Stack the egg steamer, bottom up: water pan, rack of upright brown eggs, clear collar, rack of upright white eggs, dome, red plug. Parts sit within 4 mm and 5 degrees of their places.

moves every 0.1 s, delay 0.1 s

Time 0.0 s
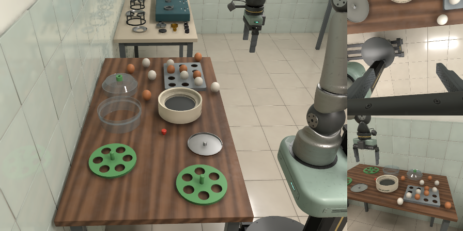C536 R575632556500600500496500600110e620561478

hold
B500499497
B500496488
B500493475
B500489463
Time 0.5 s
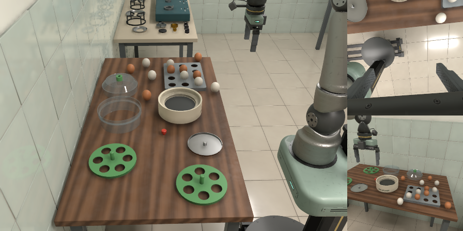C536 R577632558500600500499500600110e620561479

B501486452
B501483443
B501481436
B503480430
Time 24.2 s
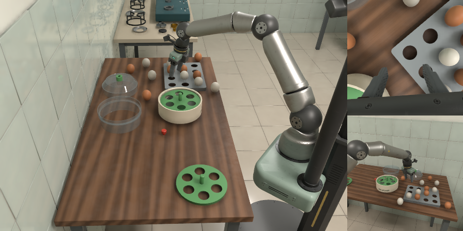C536 R501691606482598511552500585062e587611552

R496508553502501502500
R495509553502501502500
R495509550502501503500
R496508546
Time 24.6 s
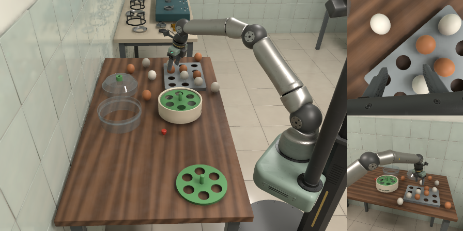C536 R498695629478597514554500584062e582626564

R497505534501501501500
R498504521
R499500510
hold
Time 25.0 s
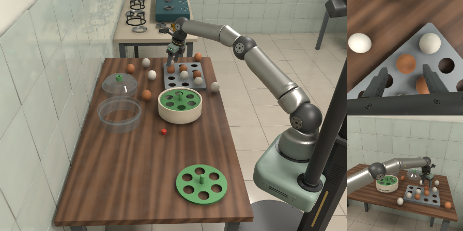C536 R497697642477596515554500584062e575642571

hold
hold
hold
hold
R499505500
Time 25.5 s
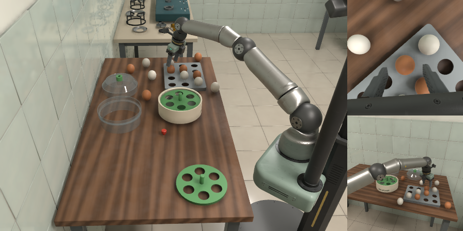C536 R497697643477596515554500584062e575643571

R498512501
R498520502
R497524502
R498520501
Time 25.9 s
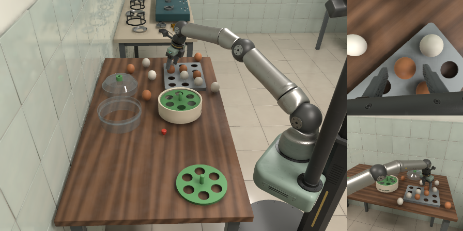C536 R496702643477596515554500584062e574645571

R498513501
R500506501
hold
hold
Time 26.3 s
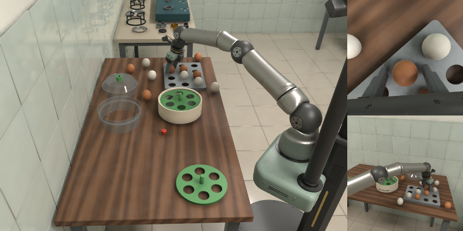C536 R495708643477596515554500584062e574647572

R500499500500500500480
hold
hold
hold
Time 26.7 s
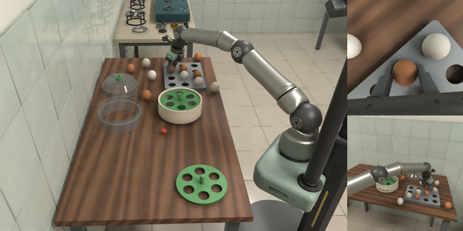C536 R495708643477596515554500584043e574647572

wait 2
R500493500
R500485500
R499477497
R499473492
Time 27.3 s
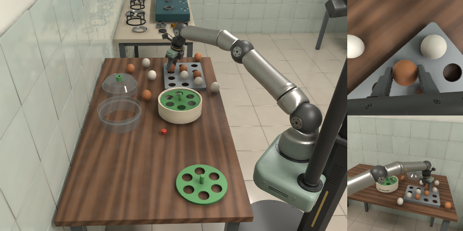C536 R495705643477596515554500584043e574646572

R499474478e512469490
R499479463
R498482454
R498486450
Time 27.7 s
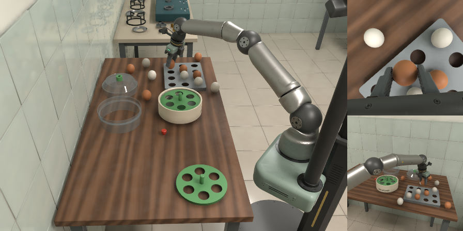C536 R495693631477596515554500584043e578634567

R499488449
R498489448
R497490448
R498491448
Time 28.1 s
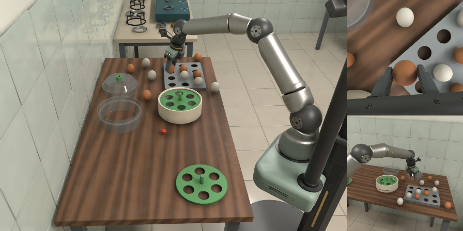C536 R495688608477596515555500584043e584616555

R499491449
R498491449
R497491448
R498491448
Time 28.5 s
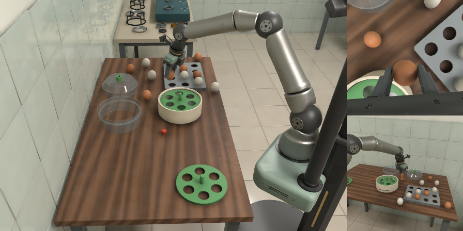C536 R494684585477596515554500584043e588605543

R498492451
R498492456
R498494467
R499496480
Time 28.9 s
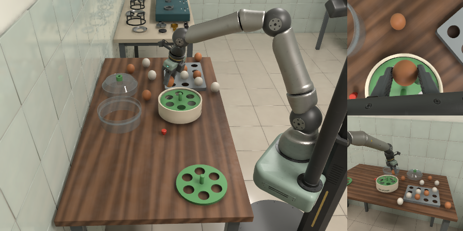C536 R494680565477596515555500584043e590599532

R500499491
hold
hold
hold
R500513500e499503506
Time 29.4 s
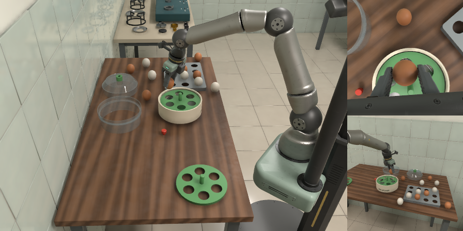C536 R494680561477596515554500584043e591598529

R500526500
R500530501
R500527499
R500521500
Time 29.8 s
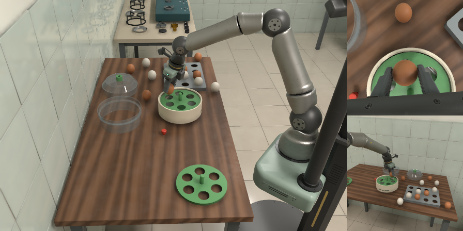C536 R494689561477596515554500584043e589600532

R500513500
R500506500
R500503500500500501507
hold
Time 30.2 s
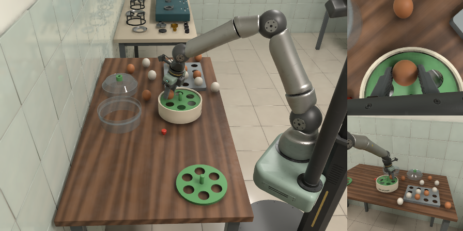C536 R494695561477596515554500584043e587601533

hold
hold
hold
hold
R500493500
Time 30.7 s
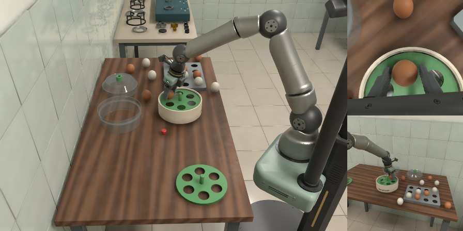C536 R494696561476596515554500584050e587601533

R500485500
R500476501
R499473505500500500512
R495479518501500500500
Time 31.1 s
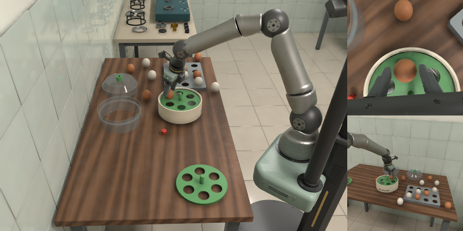C536 R494691561476596515554500584050e589600532

R490488532501501501500
R487497543501502502500
R485501549502502502500
R485504550502502502500
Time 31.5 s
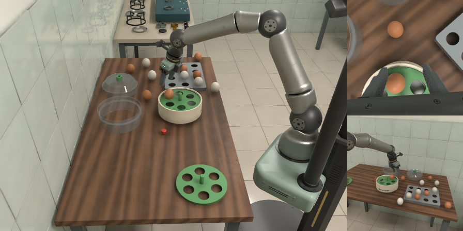C536 R491683571475596516555500583062e587603536

R486506546502502503500
R489505537
R491505530502501502500
R491506534502501502500
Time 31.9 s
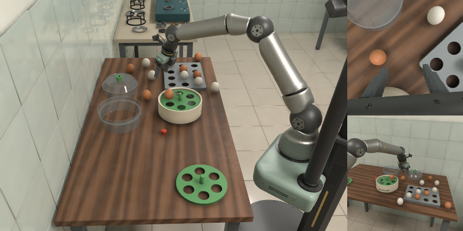C536 R483685593473594519558500582062e580612546

R488507541502502502500
R486510546502502503500
R485512547502502503500
R487514546502502502500
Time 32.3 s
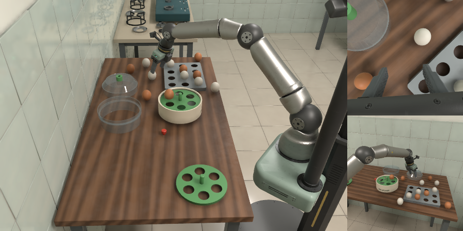C536 R478689611470593522560500580062e574623554

R488517540502501502500
R492515527
R495513514501501501500
hold
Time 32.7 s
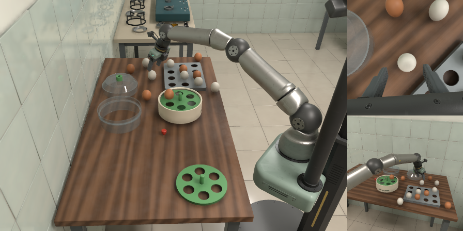C536 R473696628468592524561500579062e565641561

R499502501
hold
hold
R499505500
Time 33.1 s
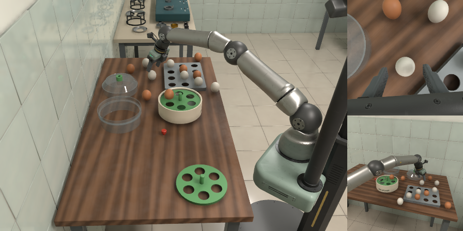C536 R472697629468591525562500579062e564643562

R498512501
R497520502
R497524503
R497521503
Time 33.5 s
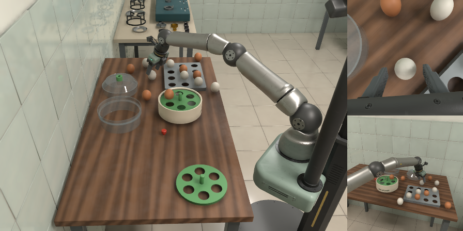C536 R471703629468591525562500579062e564645562

R498514502
R499506501
hold
R500500500
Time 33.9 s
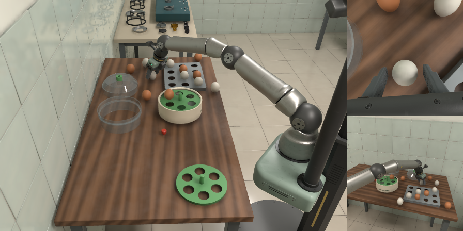C536 R470709630468591525562500579062e562649563

R500500500500500500480
hold
hold
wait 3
R501493499
